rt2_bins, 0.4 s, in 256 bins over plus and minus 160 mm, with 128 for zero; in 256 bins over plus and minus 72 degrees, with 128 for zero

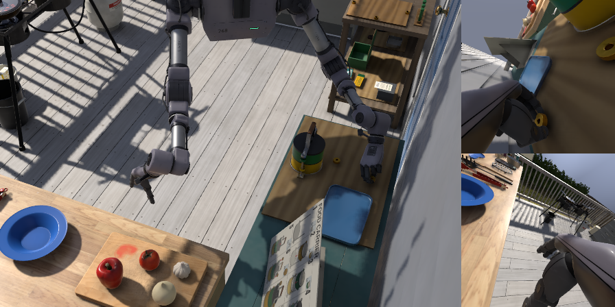R 577 -420 140, 13 -3 -99, -84 -53 -9, 96, tips 15 -12 123, 26 105 124, 5 106 125, -16 106 122, -40 102 103. L 535 459 31, 33 24 -91, -70 71 -7, 21, tips 15 -28 125, 22 -64 125, 5 -64 125, -12 -41 57, -27 -39 52. Base. Camera 1763 -292 1500, -70 11 -71, 15 99 1

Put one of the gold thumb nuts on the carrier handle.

0 128 128 128 128 128 128 0 128 128 128 128 128 128 128 128 128 128 128 128 128 128 128 128 128 138 128 128 128 240 128 129 128 128 127 129 128 128 129 128 127 127 128 127 127 128 128 128
